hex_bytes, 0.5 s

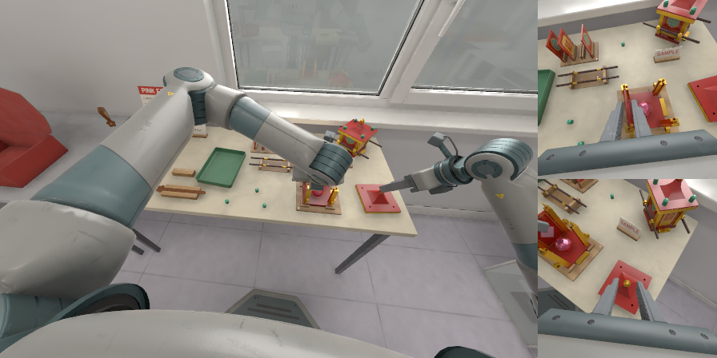R 405 479 364, -16 89 43, 94 0 35, 40. L 137 480 394, 6 84 54, 99 0 -12, 20. Base. Camera 570, 0 77 64, 100 0 0

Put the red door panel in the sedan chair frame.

800800800800800800AF4ABB65D5D7800800800D43800800800
